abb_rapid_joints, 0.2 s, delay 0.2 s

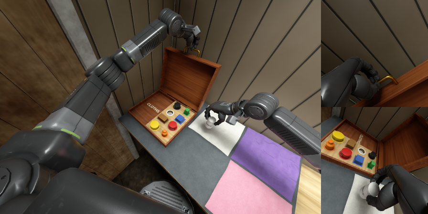R joints 58 45 -60 110 65 -66 8, 460 -117 963, 1 -1 -100, 65 76 0, 30, tips 15 23 124, 24 68 125, 6 68 125, -10 43 56, -22 41 51. L joints 87 17 -61 59 59 -51 13, 723 59 1189, 39 -19 -90, -81 40 -43, 3, tips 15 -38 123, 23 -56 125, 6 -56 124, -10 -41 60, -21 -40 55. Torso joints 341. Base. Head 18 48. Camera 72 24 1431, 63 21 -75, 31 -95 0
T_ROB_R: MoveAbsJ [58.0,45.2,-59.9,110.4,65.1,-65.9,7.9], vmax, fine, tool0;
T_ROB_R: g_MoveTo 29.8;
T_ROB_R: Set_thumb [15.2,23.2,124.4];
T_ROB_R: Set_index [23.9,68.0,125.4];
T_ROB_R: Set_middle [6.2,68.0,125.2];
T_ROB_R: Set_ring [-9.9,43.3,55.8];
T_ROB_R: Set_little [-21.6,41.4,51.0];
T_ROB_L: MoveAbsJ [87.3,17.5,-60.6,58.7,59.3,-50.7,12.7], vmax, fine, tool0;
T_ROB_L: g_MoveTo 2.9;
T_ROB_L: Set_thumb [15.2,-38.4,122.6];
T_ROB_L: Set_index [23.4,-56.2,124.8];
T_ROB_L: Set_middle [5.9,-56.3,124.1];
T_ROB_L: Set_ring [-10.1,-40.8,60.1];
T_ROB_L: Set_little [-21.3,-39.7,54.5];
Set_torso [341.3];
Set_base [0.0,0.0,0.0];
Set_head [18.1,48.1];

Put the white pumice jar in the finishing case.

T_ROB_R: MoveAbsJ [58.0,45.4,-59.9,110.7,65.1,-65.9,8.1], vmax, fine, tool0;
T_ROB_R: g_MoveTo 15.1;
T_ROB_R: Set_thumb [16.4,41.4,120.3];
T_ROB_R: Set_index [22.4,57.8,123.6];
T_ROB_R: Set_middle [6.1,60.1,123.0];
T_ROB_R: Set_ring [-10.0,43.6,55.5];
T_ROB_R: Set_little [-20.9,40.5,51.8];
T_ROB_L: MoveAbsJ [87.1,17.6,-60.7,59.0,59.1,-50.7,13.0], vmax, fine, tool0;
T_ROB_L: g_MoveTo 28.9;
T_ROB_L: Set_thumb [15.0,-24.7,124.1];
T_ROB_L: Set_index [23.4,-68.2,125.8];
T_ROB_L: Set_middle [6.0,-68.5,124.9];
T_ROB_L: Set_ring [-10.1,-40.5,64.5];
T_ROB_L: Set_little [-21.4,-39.3,58.5];
